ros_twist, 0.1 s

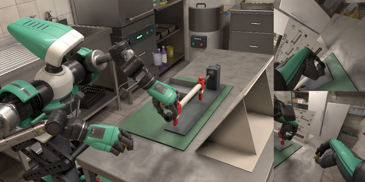R 613 -254 114, 24 50 -83, 96 1 28, 6, tips 16 35 124, 24 57 125, 6 57 125, -10 43 56, -22 42 51. L 676 -56 111, 3 27 -96, -99 11 0, 13, tips 15 -26 124, 15 -63 125, 7 -45 63, -10 -43 56, -22 -42 51. Base. Camera 1001 -807 647, -45 76 -46, 88 46 -10

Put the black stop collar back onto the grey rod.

right_twist: {linear: {x: 0.000, y: 0.000, z: 0.000}, angular: {x: 0.00, y: 0.00, z: 0.00}}
right_gripper: {position: 0.000}
right_thumb: {thumb_x: 0.000, thumb_y: 0.000, thumb_z: 0.000}
right_index: {index_x: 0.000, index_y: 0.000, index_z: 0.000}
right_middle: {middle_x: 0.000, middle_y: 0.000, middle_z: 0.000}
right_ring: {ring_x: 0.000, ring_y: 0.000, ring_z: 0.000}
right_little: {little_x: 0.000, little_y: 0.000, little_z: 0.000}
left_twist: {linear: {x: 0.008, y: 0.073, z: 0.000}, angular: {x: 0.00, y: 0.00, z: 0.00}}
left_gripper: {position: 0.000}
left_thumb: {thumb_x: 0.000, thumb_y: 0.000, thumb_z: 0.000}
left_index: {index_x: 0.000, index_y: 0.000, index_z: 0.000}
left_middle: {middle_x: 0.000, middle_y: 0.000, middle_z: 0.000}
left_ring: {ring_x: 0.000, ring_y: 0.000, ring_z: 0.000}
left_little: {little_x: 0.000, little_y: 0.000, little_z: 0.000}
cmd_vel: {linear: {x: 0.000, y: 0.000}, angular: {z: 0.00}}
